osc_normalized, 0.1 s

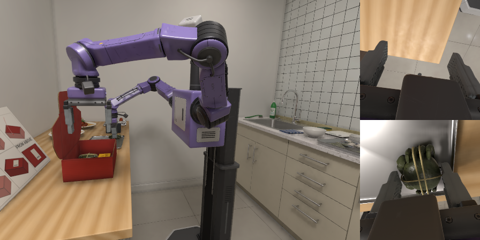R 461 -451 30, -7 0 -100, -1 -100 0, 61. L 491 279 244, 0 -9 -100, -100 -1 0, 94. Base. Camera 387 890 379, -28 -94 -18, -96 28 3

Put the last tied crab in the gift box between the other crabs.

[0.000, 0.001, 0.088, 0.000, 0.000, 0.000, -0.21, 0.000, 0.000, 0.000, 0.000, 0.000, 0.000, -1.00, 0.000, 0.000, 0.000]
